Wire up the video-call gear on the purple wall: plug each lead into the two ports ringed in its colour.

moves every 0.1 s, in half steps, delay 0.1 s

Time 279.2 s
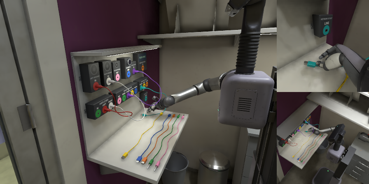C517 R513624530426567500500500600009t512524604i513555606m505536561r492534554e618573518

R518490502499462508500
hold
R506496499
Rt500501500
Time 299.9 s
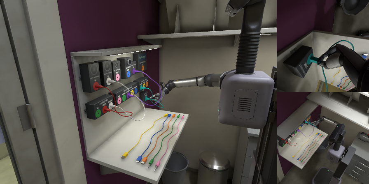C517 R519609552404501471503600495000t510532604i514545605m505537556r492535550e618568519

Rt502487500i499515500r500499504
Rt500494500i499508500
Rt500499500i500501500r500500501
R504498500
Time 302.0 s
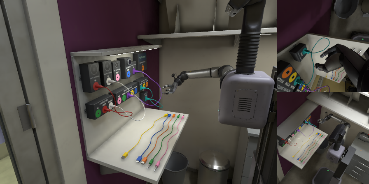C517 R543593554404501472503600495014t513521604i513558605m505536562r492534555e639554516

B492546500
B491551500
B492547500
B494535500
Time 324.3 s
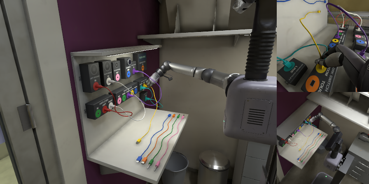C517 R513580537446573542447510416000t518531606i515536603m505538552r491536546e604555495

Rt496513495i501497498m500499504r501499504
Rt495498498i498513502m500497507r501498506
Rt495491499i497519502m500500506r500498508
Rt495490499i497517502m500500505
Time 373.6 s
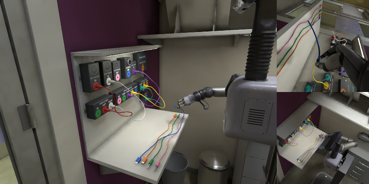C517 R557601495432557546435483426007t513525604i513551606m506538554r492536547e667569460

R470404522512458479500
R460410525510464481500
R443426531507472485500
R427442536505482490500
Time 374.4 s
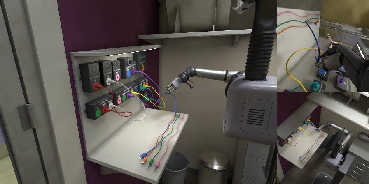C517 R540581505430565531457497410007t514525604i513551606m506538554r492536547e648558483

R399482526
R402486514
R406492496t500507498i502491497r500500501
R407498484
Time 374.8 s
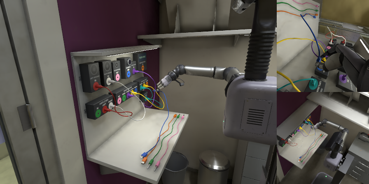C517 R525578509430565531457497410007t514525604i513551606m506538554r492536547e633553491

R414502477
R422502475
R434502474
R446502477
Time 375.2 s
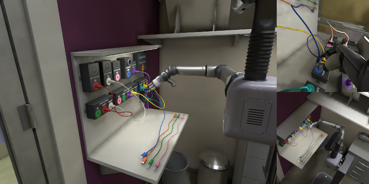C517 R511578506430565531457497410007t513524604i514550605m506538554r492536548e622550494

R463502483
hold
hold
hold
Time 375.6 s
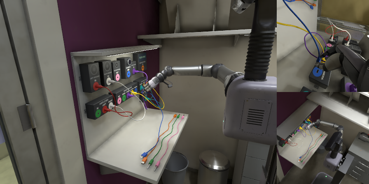C517 R506579504431565531457497410007t513524604i514550605m506538554r492536548e616548495

hold
R483494517498494498500
R467490531496490496500e448500504
R459490535
R462494525
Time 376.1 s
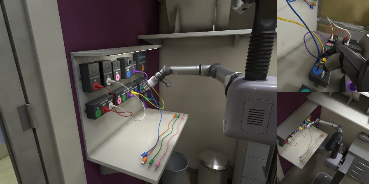C517 R502578508430566528460497408007t513524604i514550605m506538554r492536548e610548495

R471496512498498498500
R482498502
R486498499
R490500499
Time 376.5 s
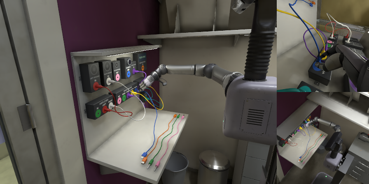C517 R499578509431567527461496408007t513524604i514550605m506538554r492536548e606548495

R492498499
hold
R496498500t500510498i501491497r500500499
Rt500511497i501489496m500500499
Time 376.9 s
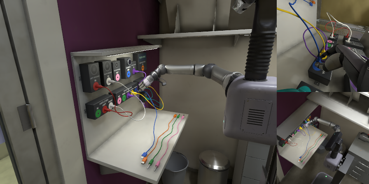C517 R498578509431567527461496408008t513524604i514550605m506538554r492536548e605548495

Rt500513497i501488496
Rt501514496i502486495
Rt501516495i503485494
Rt501517495i503484494
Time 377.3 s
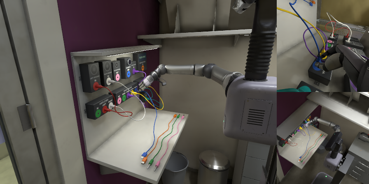C517 R498578509431567527461496408007t513524604i514549605m506538553r492536547e604548495

hold
hold
R494500499494500503500t501520493i500481492
R494500499492500505500t503530487i502472484
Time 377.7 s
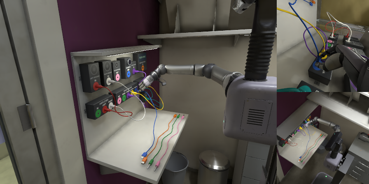C517 R498578510431567527461496408007t513524604i517549606m506538553r492536547e604548495

R492502499500500500500t504534484i502469481
R490500497512500495500i501469481
R488502501506500497500t507534484i504469481
R488502503494500503500t507535483i505468481
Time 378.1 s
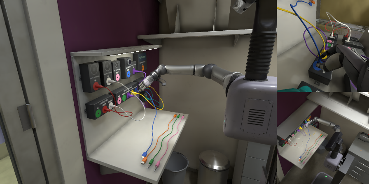C517 R498578509431567527461496408006t509525604i515548605m506538553r492536547e604548495

R486502505496500502500
R484502503508500497500
R482502502510500497500
R482500502504500500500
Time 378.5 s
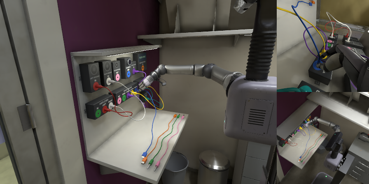C517 R498578510431567527461496408006t507524604i515547605m506538553r492536547e603548495

R486502503498500502500
Rt511537482i506470481
hold
R486504503
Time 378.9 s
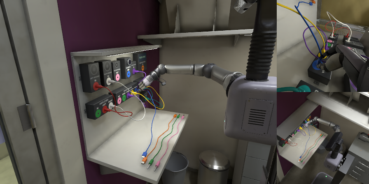C517 R497578510431567526461496408005t506524604i515546605m506538553r492536547e603547495

hold
hold
R494504497t510533486i505474485
R505504492t510530489i504477488
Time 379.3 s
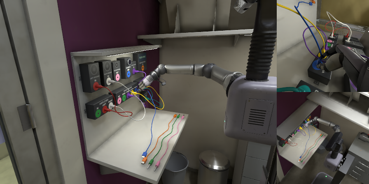C517 R497578510431567526461496408006t506524604i515545604m506538553r492536547e603547495

R513502487t509527491i503479490
R519500486500500500500t509526492i503480491
R517498485t509524492i503481491
Rt508518496i502486495m500500499r500501499
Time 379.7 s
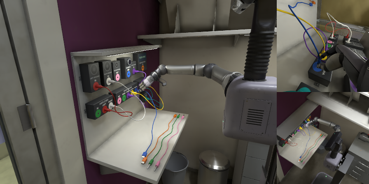C517 R499578508431567527461496408006t506525604i514547606m506538553r492536547e606547495

Rt507512498i500490497
Ri500490497
R500498498m500500501r500499500
Rr500499501
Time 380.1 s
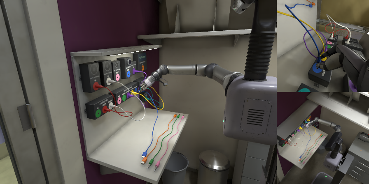C517 R500578508431567527461496408007t509524605i513550606m506538552r492537547e608547495

hold
hold
R500498502496506500500
R497498506492510499500
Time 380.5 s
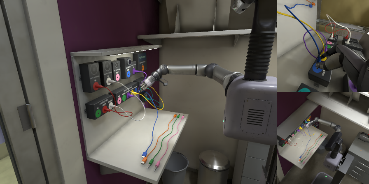C517 R500578508431567527461496408007t510524605i513550607m506538553r492536547e608547495

R496498506492512499500m500500501
R492498505
R490498501
R490498499
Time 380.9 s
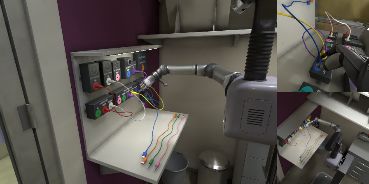C517 R499578509432568528456493410007t510524605i513550607m506538554r492536547e607547495

R492498499496500502500
R494498501494500503500
R496500502500500502500
R496500502508500497500
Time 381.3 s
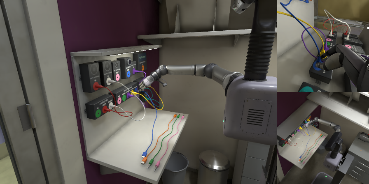C517 R498578509432568526456491411007t510524605i513550607m506538554r492536547e606547495

R494500499506500497500t503513497i502487496
R494500501498500502500t503515496i503485495m500500499
Rt503516495i503484494
R494500503498500502500t502518495i503482494
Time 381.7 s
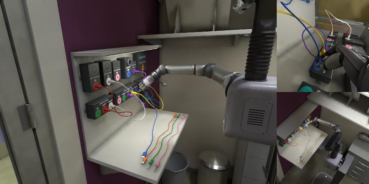C517 R498578510432568527456492410007t512525605i514550607m506538554r492536547e605547495

R496500502502500498500t502519494i502481493
Rt503521493i502479491r500500499
R496500500i502479491
hold
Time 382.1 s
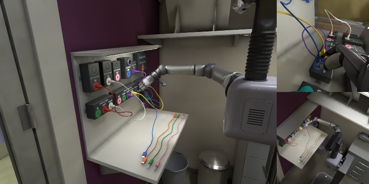C517 R498578510432568527456492410006t511525605i515549607m506538553r492536547e605547495

hold
hold
hold
R494500496494508503500
R494498496487516507500t504527489i501473487
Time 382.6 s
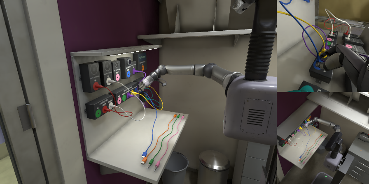C517 R498578510432568527456492410006t511525605i517549607m506538553r492536547e605547495

R492500495481518510500t504529488i502471485
R490500497481518512500
R490502497494512505500
R490500499506508497500t506529488
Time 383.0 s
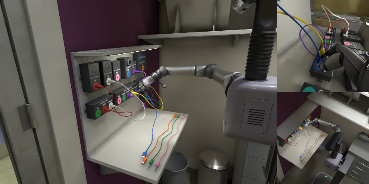C517 R497578510431567528450484415006t510525605i514549607m506538553r492536547e607548495

R488500501502504498500
R488500501494504503500
R488502501494504503500
R488502501500502500500
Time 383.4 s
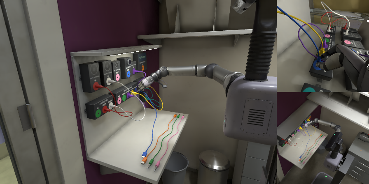C517 R497578509432567530447483417006t510525605i514549606m506538553r492536547e607548495

hold
hold
hold
R490502501502500500500
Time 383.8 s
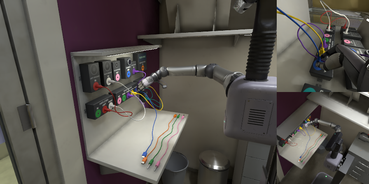C517 R497578509433567530446483417006t511525605i514549606m506538553r492536547e607548495

hold
hold
R492502505498494502500t505531486i505470484
R493502507496488504500t505532486i505469483
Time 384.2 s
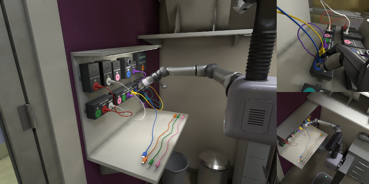C517 R497578509433567531446484417006t511525605i514549606m506538553r492536547e607548495

R491502507502484498500
R491502507510484495500
R490502505506492497500
R488500503498498502500
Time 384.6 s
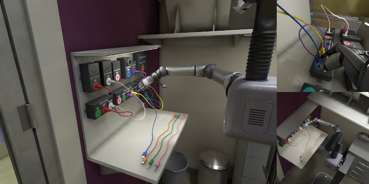C517 R497578510431567526453486413006t511525605i514549606m506538553r492536547e605548495

R488500503496500502500
R488502503500500500500
R490502503504498498500
hold
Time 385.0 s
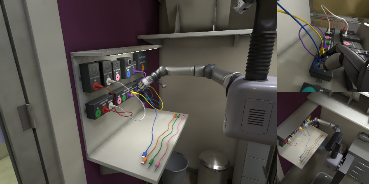C517 R496578510431567525453484413006t511525605i514549606m506538553r492536547e605548495

hold
hold
R490504501498500500500t506536482i507465479
R486504503498502502500t507541477i508460473
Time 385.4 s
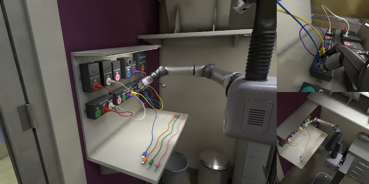C517 R496578510431567526453485413006t511525605i514549606m506538553r492536547e604548495

R484504503t508542475i509459471
R480506504500504500500
hold
R482506502
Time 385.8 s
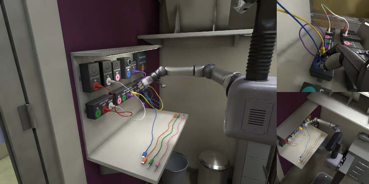C517 R496578510431567526452484414005t511526605i514549607m506538553r492536547e604548495

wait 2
R480506504t509544472i510456467
R476508504502500500500t509546469i511454463
R474508504
Rt509546469
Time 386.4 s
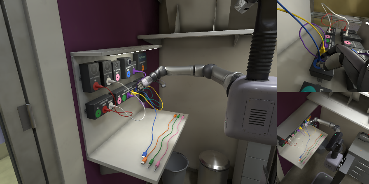C517 R496578511431567527452485414004t511527604i514550607m506538553r492536547e603548495

hold
hold
hold
hold
R490502499
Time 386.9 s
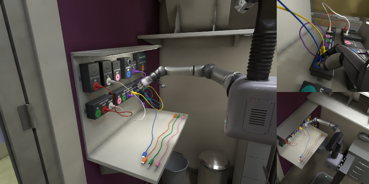C517 R495578511431567527452485414004t512528604i514551607m506538553r492536547e602548495

R498498498t508545470
R500498498t506536480i508462476m500500501r500500502
Rt503512495i502486493m500500504r500498505
Rt501494500i499506499m500499505r500498508
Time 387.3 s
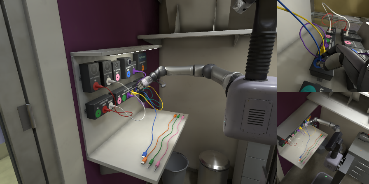C517 R495578511431567527452485414005t511527604i513551607m506538554r492536548e604548495

Rt501492500i499509499m500499507
Rt501492500i499510499r500500504
Rm499500504r500500502
Rt500499500i500502500
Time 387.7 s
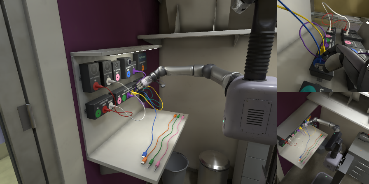C517 R495578511431567527452485414016t513519604i513559605m506537561r492534555e604548495

R504496496m500500501
R517496489
R534494481i500499500
R550494476i500499500
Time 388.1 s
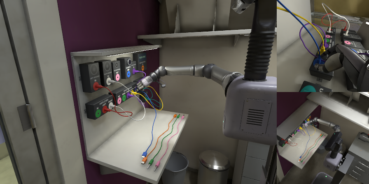C517 R496578511431567527452485414017t513519604i513560605m505537562r492534556e605548495

R564494475
R574494482
R581494487
R591496494
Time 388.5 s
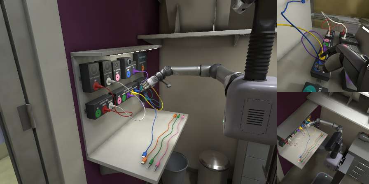C517 R506577508431567527452485414016t513519604i513560605m506537562r492534556e614548495

R601496497
R609496495
R613494490
R616494482
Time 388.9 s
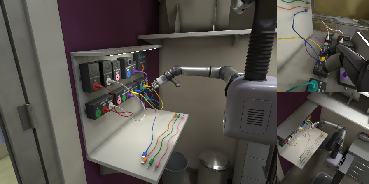C517 R521577508431567527452485414016t513519604i513560605m506537562r492534556e628551493

R614492478e596530454
R586494481
hold
hold
